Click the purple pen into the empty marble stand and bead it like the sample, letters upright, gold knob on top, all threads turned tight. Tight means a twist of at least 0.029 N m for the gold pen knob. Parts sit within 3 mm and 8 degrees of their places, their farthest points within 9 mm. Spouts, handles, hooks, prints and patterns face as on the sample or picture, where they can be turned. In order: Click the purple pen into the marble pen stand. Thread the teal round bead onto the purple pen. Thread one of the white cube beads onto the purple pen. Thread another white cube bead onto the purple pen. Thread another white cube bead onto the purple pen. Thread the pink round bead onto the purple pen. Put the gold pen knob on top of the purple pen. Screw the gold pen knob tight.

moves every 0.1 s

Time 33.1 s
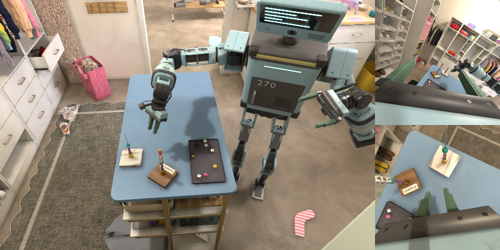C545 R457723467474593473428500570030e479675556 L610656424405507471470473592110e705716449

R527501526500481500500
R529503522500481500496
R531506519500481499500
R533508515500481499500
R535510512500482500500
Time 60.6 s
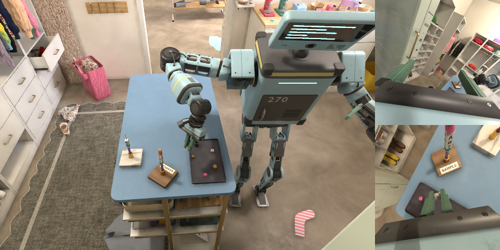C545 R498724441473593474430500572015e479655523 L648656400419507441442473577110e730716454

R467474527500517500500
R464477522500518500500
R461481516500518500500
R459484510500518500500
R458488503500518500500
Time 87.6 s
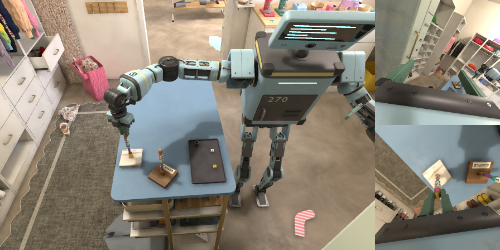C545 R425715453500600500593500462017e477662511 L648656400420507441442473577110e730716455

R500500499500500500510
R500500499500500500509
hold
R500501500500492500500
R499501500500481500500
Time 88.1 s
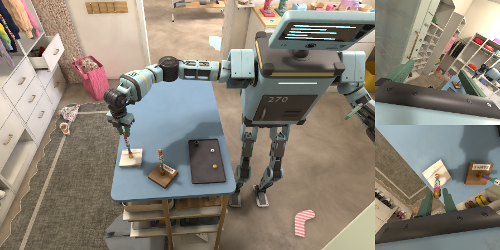C545 R425715453500600500596500470026e477662510 L648656400420507441442473577110e730716455

R499501500500468500500
R500501500500457500500
R500500500500451500500
R500499500500448500500
R500500500500446500500
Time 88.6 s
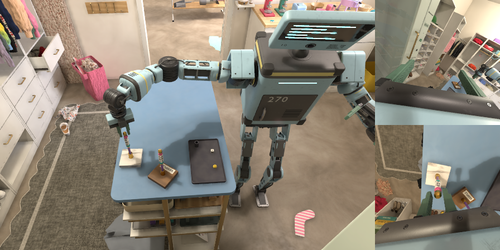C545 R425715453500600500586500552026e477662510 L648656400420507441442473577110e730716455

R500501500500446501500
R500500499499446501500
R500500500500446500500
R500500500500446500500
R500500500500446500500e500503500
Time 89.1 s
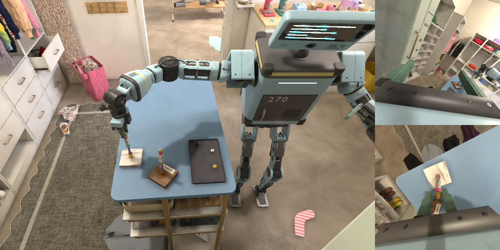C545 R425716453500600500503500600026e477661510 L648656400420507441442473577110e730716455

R500500500500446501500
R500500500500446501500
R500500500500447500500
R500500500500447500500
R500500500500446500500
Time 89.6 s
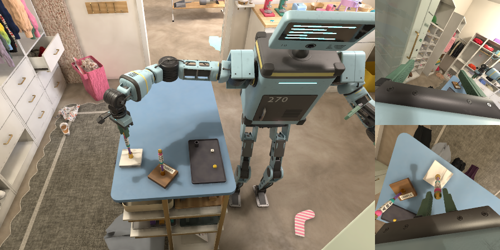C545 R425716453500600500417500556026e477662510 L648656400420507441442473577110e730716454

R500500500500446500500
R500500500500447500500
R500500500500447501500
R500500500500446501500
R500500500500446500500e500503500
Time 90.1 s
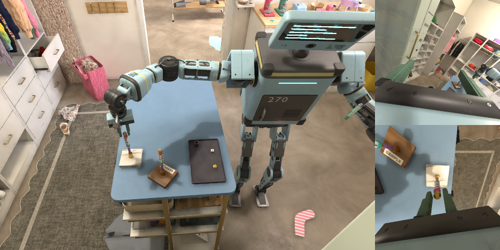C545 R425715453500600500408500461026e477661510 L648656400420507441442473577110e730716454

R500500500500446500500
R500500500500447500500
R500500500500447500500
R500500500500447500500
R500500500500448500500
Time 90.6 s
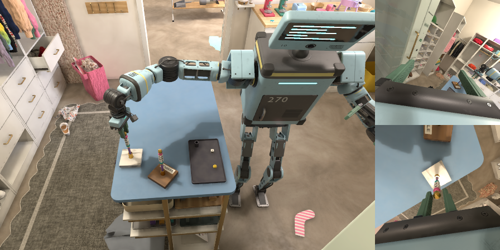C545 R425715453500600500472500404026e477662510 L648656400420507441442473577110e730716454

R500500500500449500500
R500500500500459500500
R500500500500469500500
R500500500500482500500
hold
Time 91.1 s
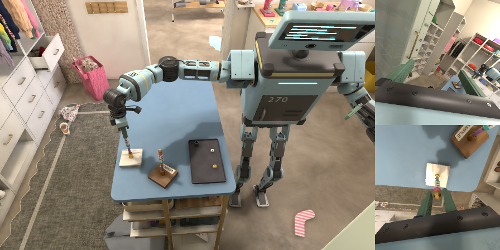C545 R425715453500600500539500408026e477662510 L648656400420507441442473577110e730716454

hold
R500500500500500500485
hold
hold
hold
R500500499500501500500
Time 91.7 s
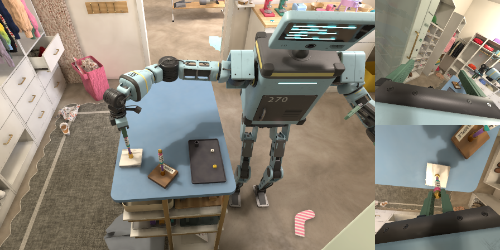C545 R425715453500600500539500408017e477662510 L648656400420507441442473577110e730716454

R500500499500509500500
R500500500500519500500
R500500500500531500500e500501501
R500500499500542500500
R500500499500549500500
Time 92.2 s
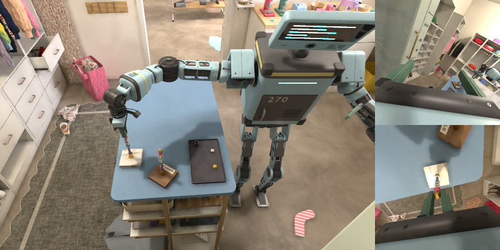C545 R425715453500600500496500400017e477662510 L648656400420507441442473577110e730716454

R501500500500553500500
R501500500500554500500
R500500499500553500500
R500500499500554499500e500505499
R500500499499554499500
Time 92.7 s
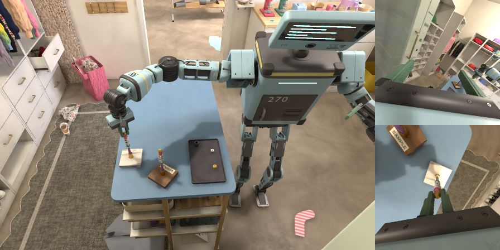C545 R425715453500600501414500449017e477662510 L649656400420507441442473577110e730716455

R500500499500553500500
R500500500500553500500
R500500500500554500500
R500500500500553500500
R500500499500554500500
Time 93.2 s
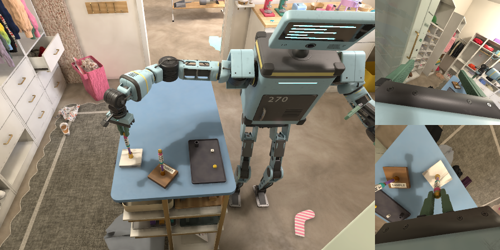C545 R425716453500600500410500544017e477662510 L648656400420507441442473577110e730716455

R500500499500554499500
R500500499500554499500
R500500500500553500500
R500500500500553500500
R499500500500554500500
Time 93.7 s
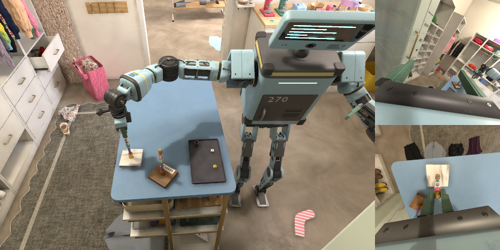C545 R425716453500600500488500599017e477661510 L649656400420507441442473577110e730716455

R499500500500554500500e499503499
R499500500500554500500
R500500500500554500500
R500500500500554500500
R499500500500553500500
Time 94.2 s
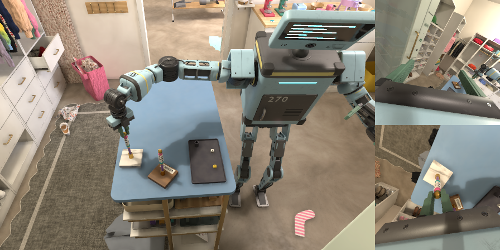C545 R425716453500600500577500564017e477662510 L649656400420507441442473577110e730716455

R499500500500553500500
R500500500500552500500
R500500500500550500500
R499500500499542500500
R499500500499531500500
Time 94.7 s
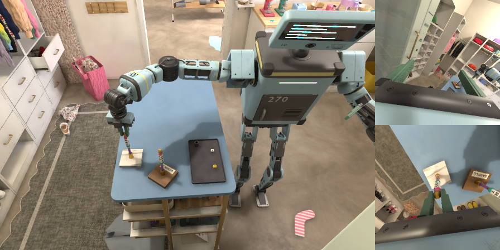C545 R425716453500600500597500478017e477661510 L649656400420507441442473577110e730716455

R500500500500518500500
hold
hold
R500500501500500499510
R499500501500500500509
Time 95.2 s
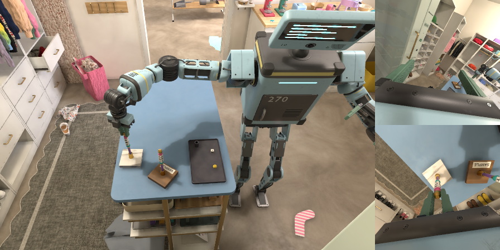C545 R425716453500600500593500462019e477661510 L649656400420507441442473577110e730716455

hold
hold
R501500500500499500500
R501500499500491500500
R500500500500481500500
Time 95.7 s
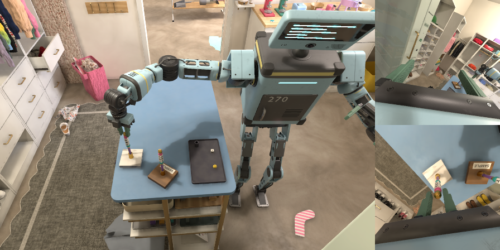C545 R425716453500600500594500467026e477661510 L648656400420507441442473577110e730716455

R500500500500469500500e499504499
R500500500500458500500
R500500500500450500500
R500500500500447500500
R500500500500447500500
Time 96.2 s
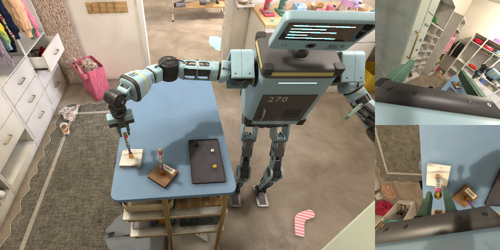C545 R425716453500600500590500543026e477662510 L648656400420507441442473577110e730716455

R500500500500447500500
R500500500500446501500
R500501500500446501500
R500500500500446500500
R500500500500447500500
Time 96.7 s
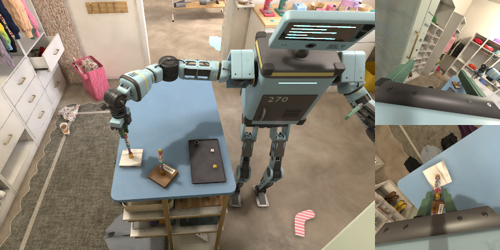C545 R425716453500600500522500597026e477661510 L648656400420507441442473577110e730716455

R500500500500446500500
R500500500500446501500e500503502
R500500500500446501500
R500500499500446500500
R500500500500447500500
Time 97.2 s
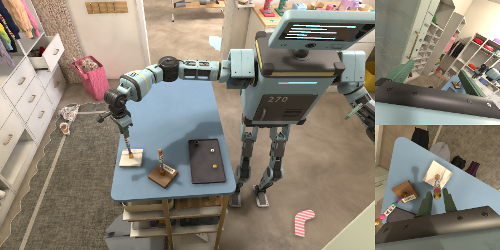C545 R425716453500600500423500564026e477662510 L648656400420507441442473577110e730716455

R500500500500447500500
R500500500500446500500
R500500500500446500500
R500500500500447500500
R500500500500446501500
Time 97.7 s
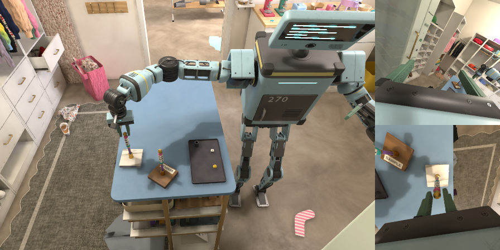C545 R425716453500600500404500471026e477662510 L648656400420507441442473577110e730716455

R500500500499446500500
R500500500500446500500
R500500500500447500500
R500500500500446500500
R500500500500447500500e500503500
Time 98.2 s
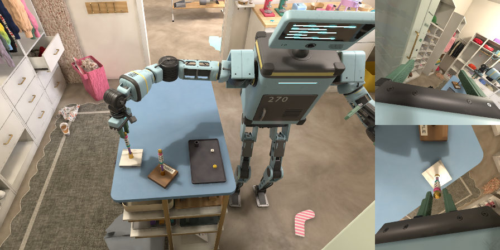C545 R425716453500600500473500404026e477661510 L648656400420507441442473577110e730716455

R500500500500450501500
R500500499500459501500
R500500500500469500500
R500500500500482500500
R500500500500493500500
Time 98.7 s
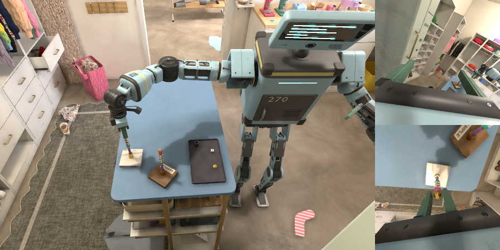C545 R425716452500600500538500408026e477662510 L648656400420507441442473577110e730716455

hold
R500500500500500500485
hold
hold
hold
R500500501500501500500
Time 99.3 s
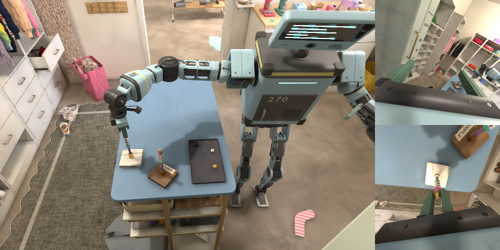C545 R425716453500600500540500408017e477662510 L648656400420507441442473577110e730716455

R500500501500509500500
R500500500500519500500
R500500500500532499500
R500500500500542499500
R500500500500549500500
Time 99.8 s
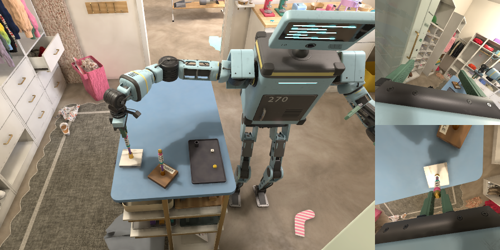C545 R425716453500600500496500400017e477661510 L648656400420507441442473577110e730716455

R500500500500552500500
R500500500500553499500
R500500500500554499500e500505500
R500500499500554500500
R500500499500554500500
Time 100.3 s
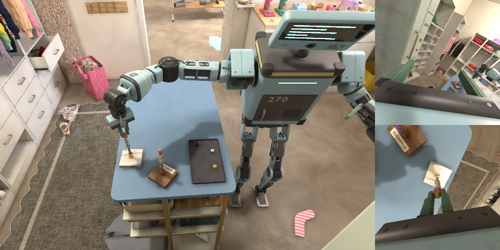C545 R425716453500600500414500449017e477662510 L648656400420507441442473577110e730716455

R500500500500553500500
R500500500500553500500
R499500499500554500500
R499500499500554500500
R499501499500553500500
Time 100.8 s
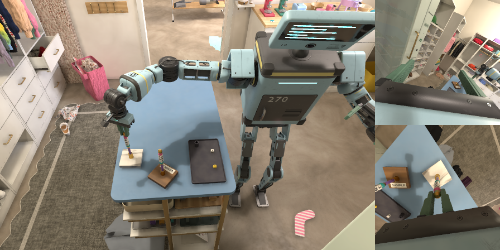C545 R425716453500600500410500544017e477662510 L649656400420507441442473577110e730716455

R500501500500554500500
R500501499500554500500
R499501499500553500500
R499500500499553500500
R499501500499554500500
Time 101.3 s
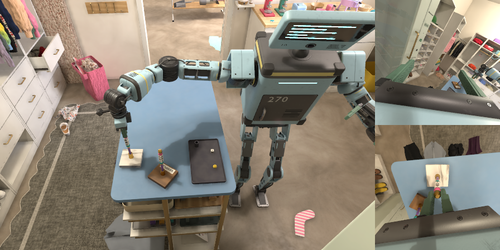C545 R425716453500600500488500599017e477661510 L649656400420507441442473577110e730716455

R499501500500554500500e500503500
R499501500500554499500
R499501500500554499500
R499500500500554500500
R499501500500553500500
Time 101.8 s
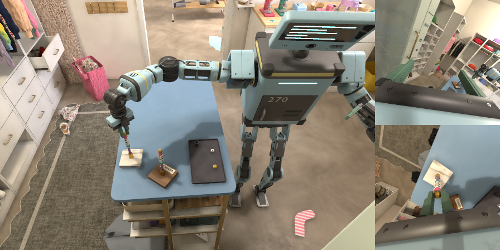C545 R425716453500600500570500571017e477662510 L649656400420507441442473577110e730716454

R499501500500553500500
R499500501500552500500
R499500501500551500500
R500500501500542499500
R500500501500531499500
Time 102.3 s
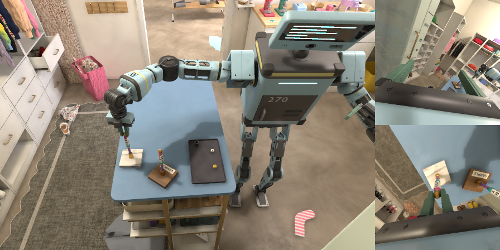C545 R425716453500600500597500478017e477661510 L649656400420507441442473577110e730716454

R499500501500518500500
hold
hold
R500500500500500500510
R500500500500500500509
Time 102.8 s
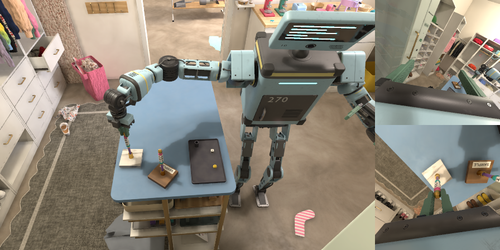C545 R425716453500600500593500462018e477661510 L649656400420507441442473577110e730716454

hold
hold
R500500500500499500500
R500500500500491500500
R500500500500481500500e500505501
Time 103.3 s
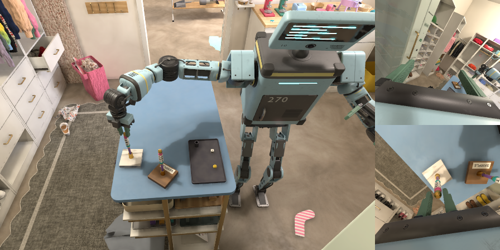C545 R425716453500600500594500467026e477661510 L648656400420507441442473577110e730716454

R500500500500468500500
R500500499500457500500
R500502500500451501500
R500500500500448501500
R500499500500447501500
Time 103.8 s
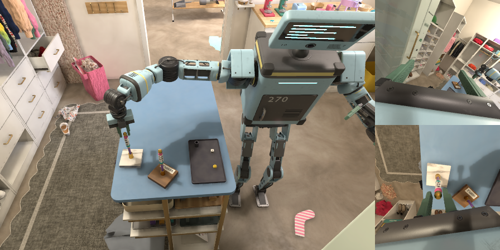C545 R425716453500600500590500543026e477662510 L648656400420507441442473577110e730716455

R500500500500446500500
R500500500500446500500
R500500500500447500500
R500500500500446501500
R500500500500446501500
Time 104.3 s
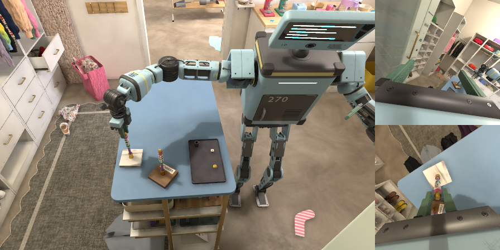C545 R425716453500600500513500599026e477661510 L648656400420507441442473577110e730716455

R500500500500446500500
R500500500500446500500
R500500500500447500500
R500500500500446500500
R500500500500446501500e499503500
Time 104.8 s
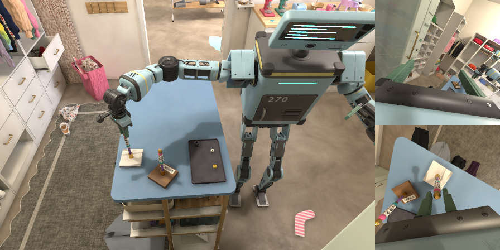C545 R425716453500600500430500572026e477661510 L648656400420507441442473577110e730716455

R500500500500447501500
R500500499500446500500
R500500500500447500500
R500501500500447500500
R500500500500446500500
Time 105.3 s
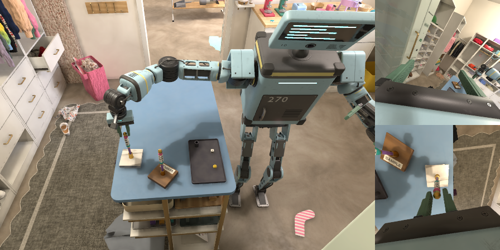C545 R425716453500600500404500471026e477662510 L648656400420507441442473577110e730716455

R500500500500446500500
R500500500500447500500
R500500500500447500500
R500500500500446500500
R500500500500447500500
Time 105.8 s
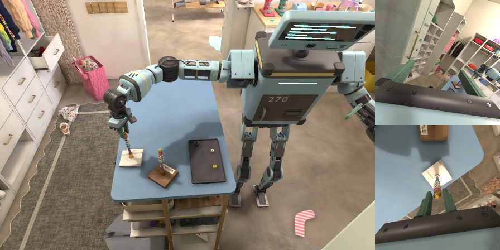C545 R425716453500600500473501404026e477662510 L648656400420507441442473577110e730716455

R500500500499450500500e501502503
R500500500499459500500
R500500500500469501500
R500500500501482501500
R500500500500493500500
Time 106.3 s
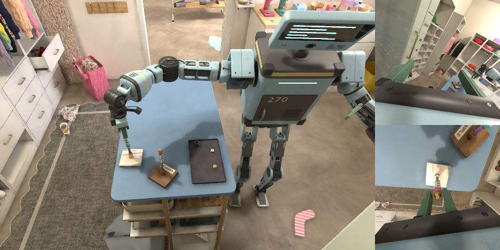C545 R425716453500600500538500408026e477662510 L648656400420507441442473577110e730716454

R500500500
R500500500500501500485
hold
R500500500500500500500
hold
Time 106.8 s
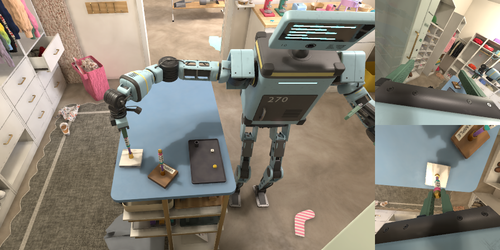C545 R425716453500600500539500408017e477662510 L648656400420507441442473577110e730716454

R500500500500501500500
R500500500500508500500
R500500500500518500500
R500500500500532500500
R500500500500543500500
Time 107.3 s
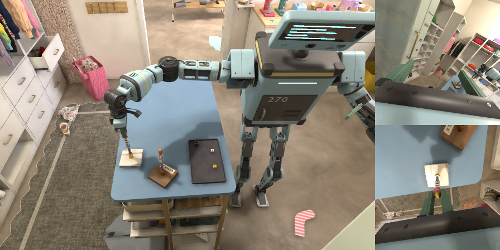C545 R425716453500600500505500400017e477662510 L648656400420507441442473577110e730716454

R500500500500549499500
R500500500500552499500
R500500500500553500500
R500500500500554500500
R500500500500554500500e500503501
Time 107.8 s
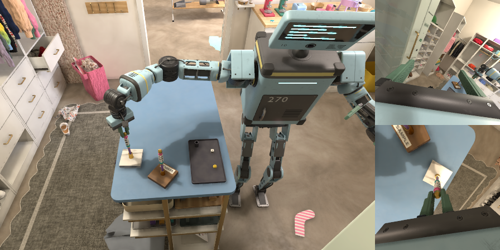C545 R425716453500600500420500440017e477661510 L649656400420507441442473577110e730716454

R500500499500553500500
R500500499500553500500
R500500499500554500500
R499500499499554500500
R499500500499554500500
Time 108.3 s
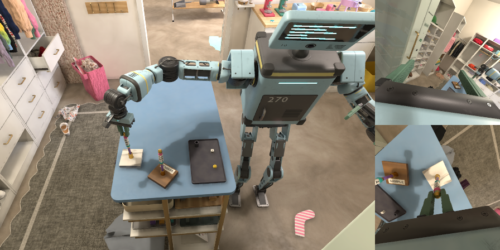C545 R425716453500600500406500534017e477662510 L649656400420507441442473577110e730716454

R499500500500554500500
R500500499500554500500
R500500499500554500500
R500500500500553500500
R499500500500553499500
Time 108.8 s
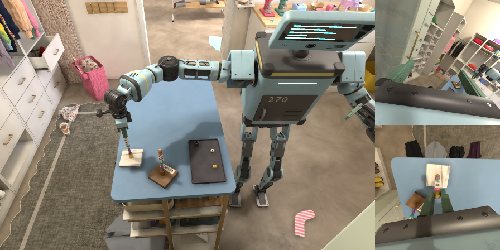C545 R425716453500600500478500597017e477661510 L649656400420507441442473577110e730716454

R499500500499554500500e499502500
R500500500500554500500
R500500500500554500500
R499500500500554500500
R499500500500554500500
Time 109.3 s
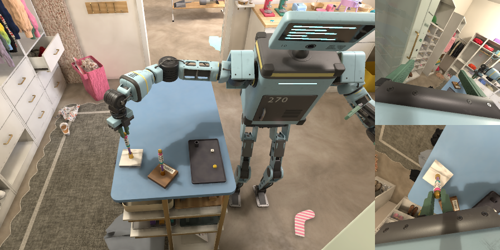C545 R425716452500600500563500578017e477662510 L649656400420507441442473577110e730716454

R499500500500554500500
R499500501500554500500
R500500501500552500500
R500500501500549500500
R500500501500541500500e500503502
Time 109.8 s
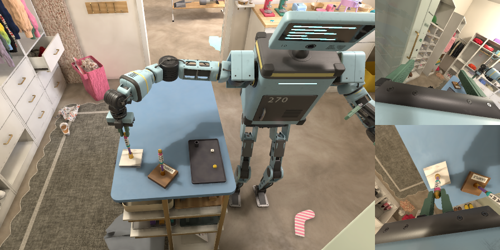C545 R425716452500600500599500484017e477661510 L649656400420507441442473577110e730716454

R499500501500531500500
R499500500500518500500
R500500500500507500500
hold
hold
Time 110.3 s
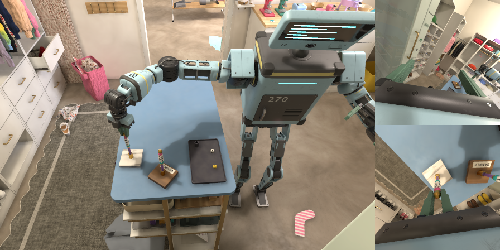C545 R425716452500600500593500462017e477662510 L649656400420507441442473577110e730716455

R500500501500500500510
R500500501500500500509
R500500500500499500500
R500500500500491500500
R500500499500481500500
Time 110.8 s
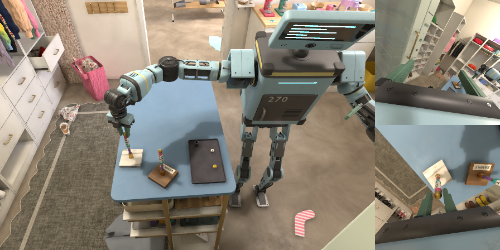C545 R425716453500600500596500471026e477662510 L648656400420507441442473577110e730716455

R500500500500468500500
R500500500500457500500
R500500500500451500500
R500500500500448500500
R500500500500447500500
